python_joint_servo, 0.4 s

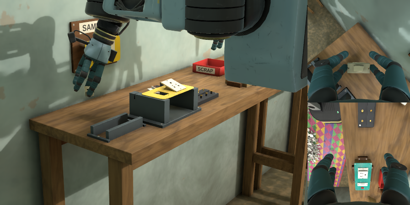R joints 103 91 -103 108 -89 89 -163, 397 -431 143, 0 0 -100, 100 0 0, 112, tips 19 -66 131, 19 66 131, -19 66 131, -19 -66 131. L joints 90 -5 -108 50 -103 84 18, 600 47 86, 27 32 -91, 76 -65 1, 46, tips 19 31 131, 19 -31 131, -19 -35 131, -19 34 131. Torso joints 671. Base. Camera -311 898 434, 59 -75 -31, -79 -62 0
right.servo_j([1.793, 1.585, -1.799, 1.882, -1.562, 1.558, -2.848])
right.gripper.move(0.112)
right.move_thumb(0.019, -0.066, 0.131)
right.move_index(0.019, 0.066, 0.131)
right.move_middle(-0.019, 0.066, 0.131)
right.move_ring(-0.019, -0.066, 0.131)
left.servo_j([1.572, -0.094, -1.880, 0.873, -1.802, 1.463, 0.316])
left.gripper.move(0.046)
left.move_thumb(0.019, 0.031, 0.131)
left.move_index(0.019, -0.031, 0.131)
left.move_middle(-0.019, -0.035, 0.131)
left.move_ring(-0.019, 0.034, 0.131)
torso.move(0.671)
base.move(0.000, 0.000, 0.000)

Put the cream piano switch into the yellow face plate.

right.servo_j([1.787, 1.584, -1.804, 1.881, -1.565, 1.548, -2.847])
left.servo_j([1.610, -0.215, -1.812, 1.015, -1.662, 1.753, 0.969])
left.move_middle(-0.019, -0.023, 0.130)
left.move_ring(-0.019, 0.023, 0.130)
torso.move(0.674)
